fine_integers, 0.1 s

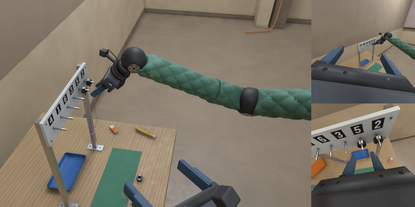R 1041 -347 439, 72 6 -69, 7 -100 -1, 43. L 682 144 669, 80 -60 -7, -60 -76 -26, 110. Camera 618 432 1077, 19 -75 -63, -97 -25 0
104114,-34684,43864,-28572,-1001,-12157,4292,68215,14430,66895,19101,-9340,19428,11000

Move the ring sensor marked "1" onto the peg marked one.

104106,-34696,43871,-28582,-987,-12155,4292,68190,14415,66909,19094,-9351,19440,11000
